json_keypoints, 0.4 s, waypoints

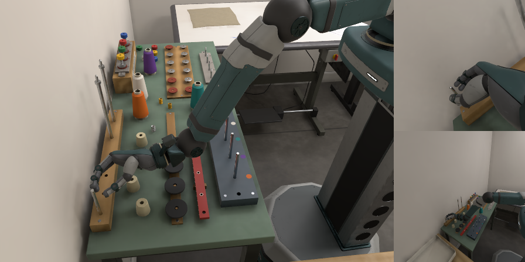R 818 219 944, 61 76 -21, 78 -63 0, 21, tips 15 29 124, 22 65 126, 4 65 126. Base. Camera 669 683 1513, -11 -74 -67, -99 14 0
{"arm": {"points": [744.5, 127.3, 969.1, 802.3, 231.6, 944.5, 834.2, 205.8, 944.4], "thumb": [15.4, 28.7, 124.4], "index": [21.6, 64.8, 125.7], "middle": [4.0, 64.6, 125.6]}, "base": [0.0, 0.0, 0.000]}

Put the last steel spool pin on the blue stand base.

{"arm": {"points": [760.6, 133.6, 966.8, 818.5, 237.8, 942.2, 850.1, 212.3, 942.1], "thumb": [15.5, 28.6, 124.5], "middle": [4.0, 64.5, 125.6]}, "base": [0.2, 0.0, 0.000]}
